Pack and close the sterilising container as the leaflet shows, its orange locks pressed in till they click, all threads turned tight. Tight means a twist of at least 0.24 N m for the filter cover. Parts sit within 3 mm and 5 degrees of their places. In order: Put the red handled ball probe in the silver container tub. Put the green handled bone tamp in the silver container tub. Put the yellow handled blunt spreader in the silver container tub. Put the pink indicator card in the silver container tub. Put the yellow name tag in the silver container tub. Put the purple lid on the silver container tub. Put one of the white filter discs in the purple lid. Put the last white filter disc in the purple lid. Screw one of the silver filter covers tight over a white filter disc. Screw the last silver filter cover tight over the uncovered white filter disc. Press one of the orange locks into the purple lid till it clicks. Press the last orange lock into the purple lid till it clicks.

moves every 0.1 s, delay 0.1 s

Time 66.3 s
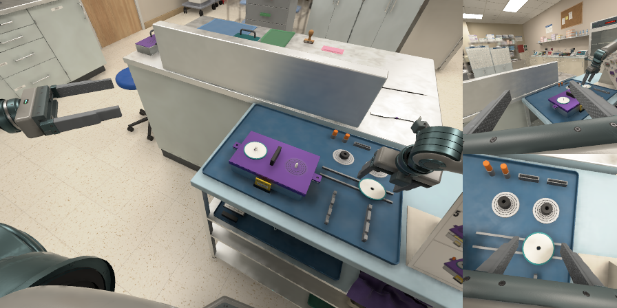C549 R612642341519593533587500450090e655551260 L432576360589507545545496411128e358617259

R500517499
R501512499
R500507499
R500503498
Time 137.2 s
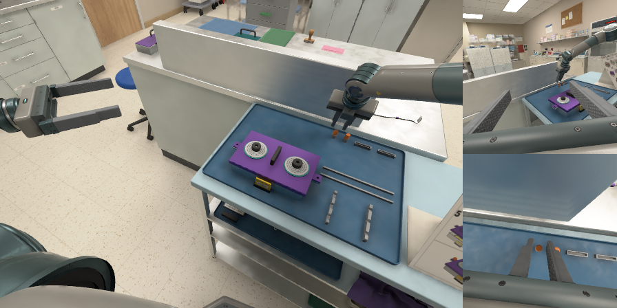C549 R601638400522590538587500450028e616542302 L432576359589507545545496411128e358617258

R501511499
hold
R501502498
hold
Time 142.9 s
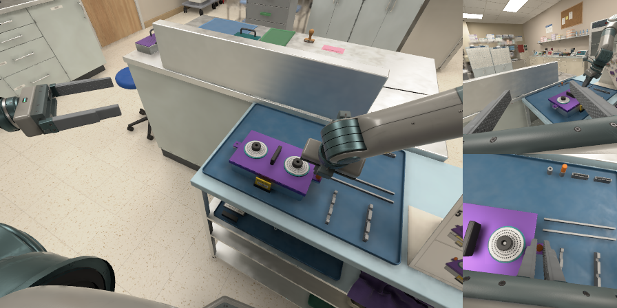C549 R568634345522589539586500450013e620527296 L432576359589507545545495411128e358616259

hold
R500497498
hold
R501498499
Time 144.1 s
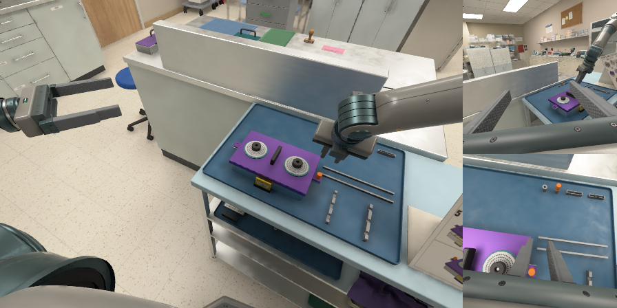C549 R578629358522590538587500450030e624524293 L432576359589507545545496411128e358616259

R543503548e512525498
R543504548501500500504e506521501
R542504549e500518505
R541506548e496518508
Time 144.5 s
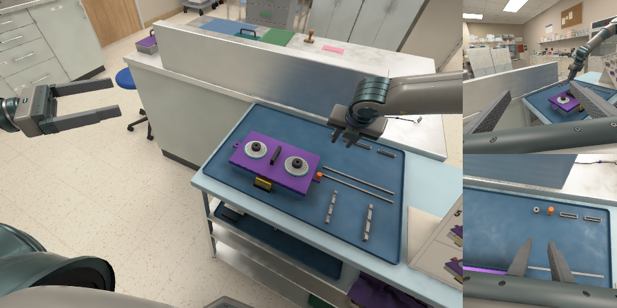C549 R593631374522590538587500450034e628531291 L432576359589507545546496411128e358616259

R540506547501500500500e493520511
R538508543e492521511
R530507534
R521507523
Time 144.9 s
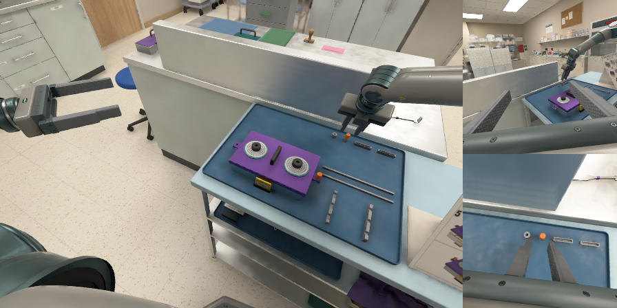C549 R606633390522590538587500450034e626537294 L432576359589507545546496411128e358616258

R511504512
hold
hold
hold
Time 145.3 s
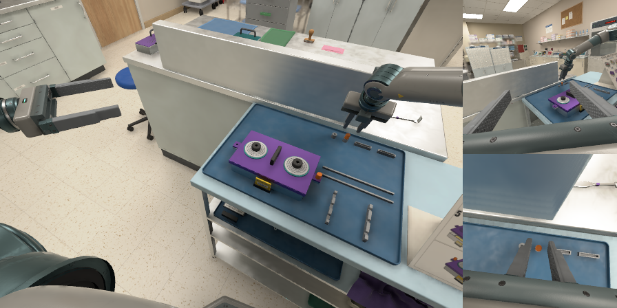C549 R610635395522590538587500450034e625541296 L432576359589507545545496411128e358617258

hold
R501504499
R501510499500500500494
R500515499
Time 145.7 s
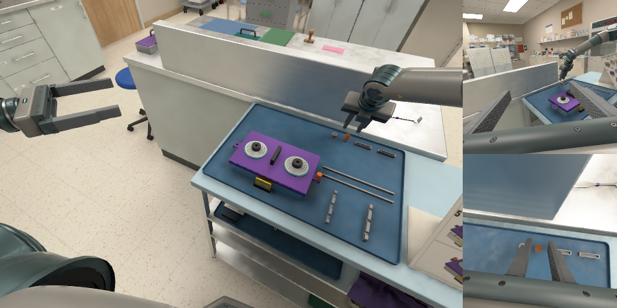C549 R611635395522590539587500450034e625541296 L432576359589507545545496411128e358617258

R500518499
R500515498
R501511498
hold
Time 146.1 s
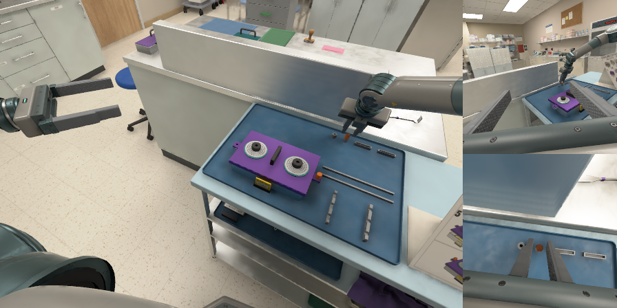C549 R610641395522590538587500450028e624545297 L432576359589507545545495411128e358617258

hold
R501500499
R501500499500500500472
hold
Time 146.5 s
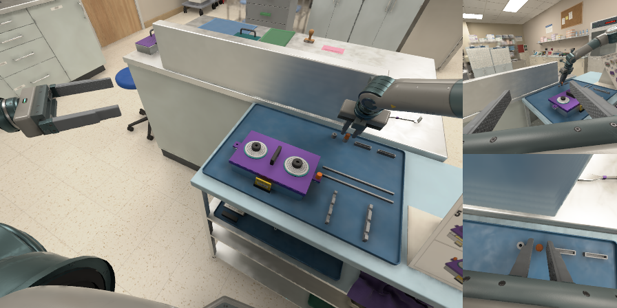C549 R611642395522590538587500450028e624546297 L432576359589507545545496411128e358617258

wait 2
R500498498
R500492498
R500484499
R500477499
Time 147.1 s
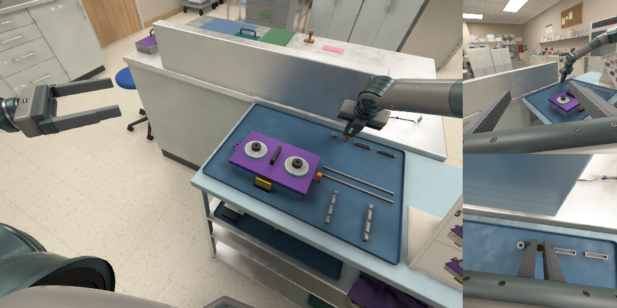C549 R610642395522590538587500450013e624545297 L432576359589507545545496411128e358617258

R498475498
R486476496e496483500
R471478494e489483506
R453481492e482482510
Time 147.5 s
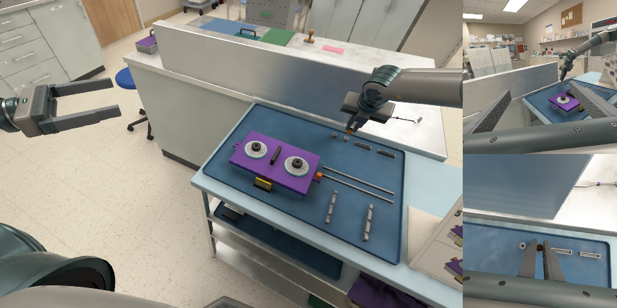C549 R609634395522590538587500450013e625541296 L432576359589507545545496411128e358617258

R441482490e477483513
R434484489e472484516
R432485488e469485517
R432487488
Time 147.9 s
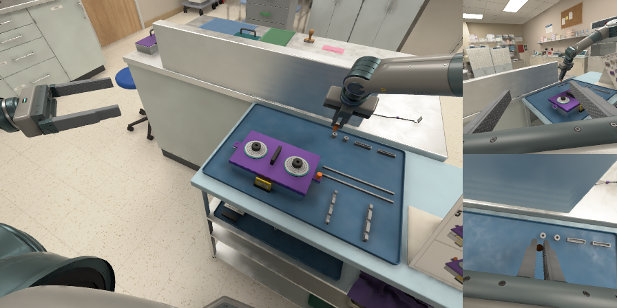C549 R591628392522589539587500450013e618534300 L432576359589507545545495411128e358616258

R432488488
R432490488
R431490488
R431491488e455493518
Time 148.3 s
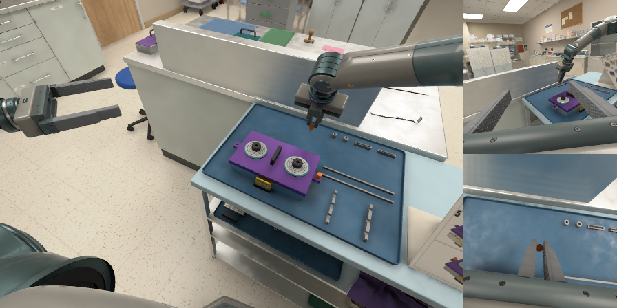C549 R568624389522590538587500450013e606530306 L432576359589507545545496411128e358617258

R431492488e452493517
R431493488
R431494487
R431497487
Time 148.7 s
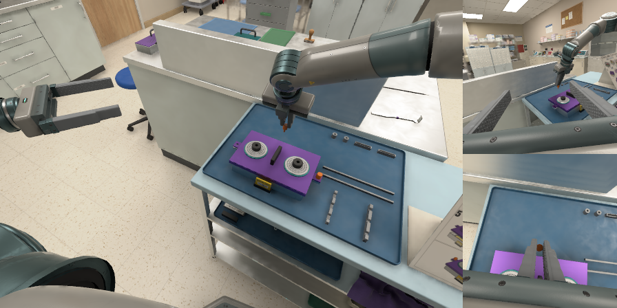C549 R541621385522590538587500450013e587527313 L432576359589507545545495411128e358616258

R432500488
R433505488
R438509489e447511509
R453514491e457513507
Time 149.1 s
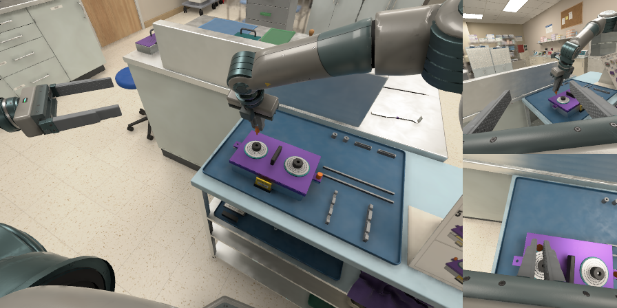C549 R520622382523590538587499450013e573529316 L432576359589507545545496411128e358616258

R470515494
R487512497
R496506498
hold
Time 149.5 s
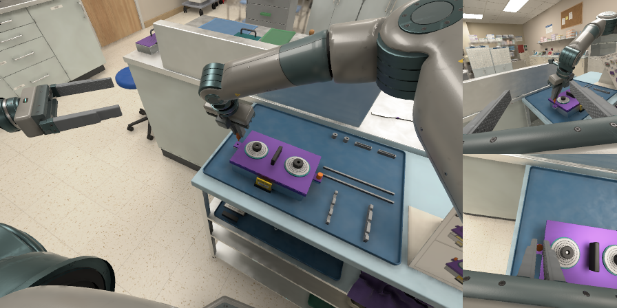C549 R507627380522590538587499450013e562533318 L433576359589507545545495411128e359616258

hold
hold
R500504499
R501509499
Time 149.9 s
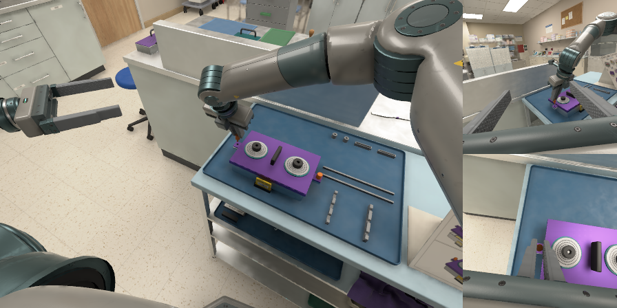C549 R507627380522590538587500450013e562533318 L433576359589507545545496411128e358616258

R501513499
R501512499
R501512499
R501511500
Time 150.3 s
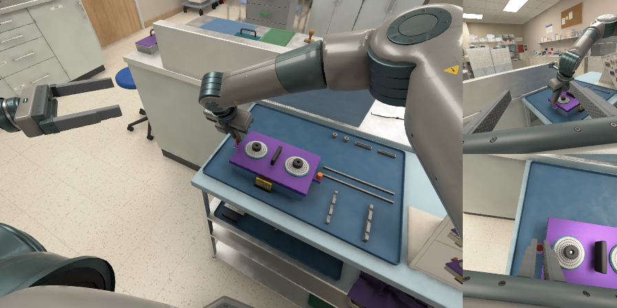C549 R507632380522590538587500450013e561535319 L433576359589507545545496411128e358616258

R501511500
R501510500500501500500
R501510500
R501513500
